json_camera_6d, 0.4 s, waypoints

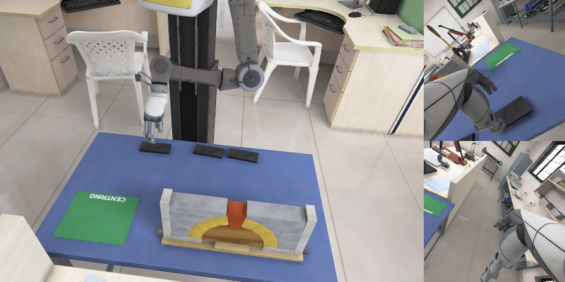R -660 -441 924, -4 75 66, -39 60 -70, 104, tips 9 -10 133, 25 112 135, 7 113 135, -11 113 131. L -211 -31 1103, -4 75 66, 10 -65 75, 69, tips 12 -9 134, 26 -93 136, 7 -94 136, -11 -44 71. Base. Camera 799, 4 -75 -66
{"right": {"position": [-0.660, -0.441, 0.924], "rotation": [0.919, 0.286, -0.271, -0.392, 0.596, -0.701], "gripper": 0.104, "thumb": [0.009, -0.010, 0.133], "index": [0.025, 0.112, 0.135], "middle": [0.007, 0.113, 0.135], "ring": [-0.011, 0.113, 0.131]}, "left": {"position": [-0.211, -0.031, 1.103], "rotation": [-0.994, -0.094, 0.052, 0.101, -0.650, 0.753], "gripper": 0.069, "thumb": [0.012, -0.009, 0.134], "index": [0.026, -0.093, 0.136], "middle": [0.007, -0.094, 0.136], "ring": [-0.011, -0.044, 0.071]}, "base": [0.000, 0.000, 0.000]}

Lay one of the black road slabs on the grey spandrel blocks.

{"right": {"position": [-0.660, -0.441, 0.924], "rotation": [0.919, 0.287, -0.270, -0.392, 0.597, -0.700], "gripper": 0.104, "thumb": [0.009, -0.010, 0.133], "index": [0.025, 0.112, 0.135], "middle": [0.007, 0.113, 0.135], "ring": [-0.011, 0.113, 0.131]}, "left": {"position": [-0.216, -0.001, 1.139], "rotation": [-0.994, -0.098, 0.049, 0.101, -0.652, 0.752], "gripper": 0.069, "thumb": [0.012, -0.008, 0.134], "index": [0.026, -0.093, 0.136], "middle": [0.007, -0.093, 0.136], "ring": [-0.011, -0.044, 0.071]}, "base": [0.000, 0.000, 0.000]}
